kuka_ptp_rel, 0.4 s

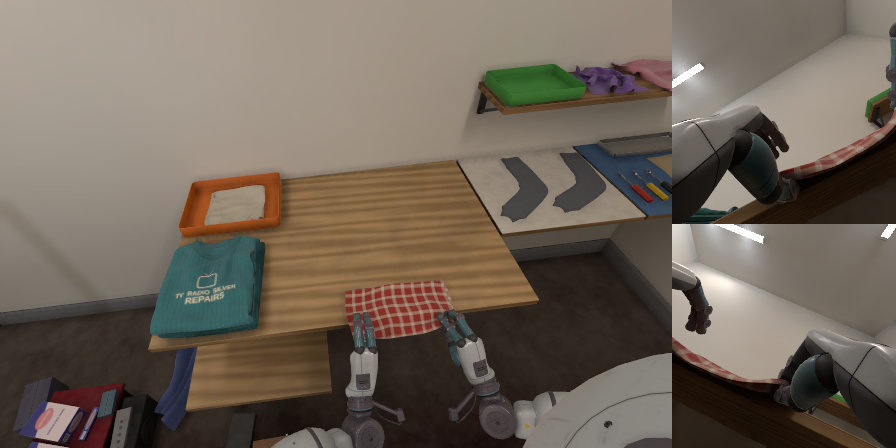R joints 54 50 -72 118 -97 -71 120, 620 -114 793, 98 18 -8, 8 3 100, 0, tips 22 45 154, 30 63 155, 6 62 154. L joints 59 49 -76 118 -92 -74 116, 635 108 804, 99 -13 -9, -9 1 -100, 49, tips 22 -20 154, 30 -90 155, 6 -88 155. Torso joints 335. Base. Camera 180 196 1660, 71 -6 -71, -15 -99 -6

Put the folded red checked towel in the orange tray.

L: PTP_REL {A1 -0.18, A2 -0.20, A3 -0.07, A4 -0.38, A5 -0.30, A6 -0.11, A7 0.21}
L: GRIP(32.5)
L: SET_thumb({thumb_x 0.0, thumb_y -6.3, thumb_z 0.0})
L: SET_index({index_x 0.0, index_y 7.4, index_z 0.0})
L: SET_middle({middle_x 0.0, middle_y 7.5, middle_z 0.0})
